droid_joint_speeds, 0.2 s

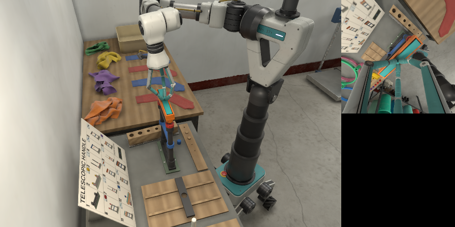R joints 95 54 -81 126 105 -94 -97, 450 -165 374, -7 10 -99, -98 17 9, 5, tips 0 -10 199, 8 4 199, -7 4 200. Torso joints 443. Base. Camera 895 470 951, -45 -61 -65, -79 61 -2

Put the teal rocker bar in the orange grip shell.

[0.00, 0.00, 0.00, 0.00, 0.00, 0.00, 0.00, 1.00, 0.000, -0.025, 0.006, 0.023, 0.016, 0.006, -0.026, 0.020, 0.011, 0.000, 0.000, 0.000, 0.00]
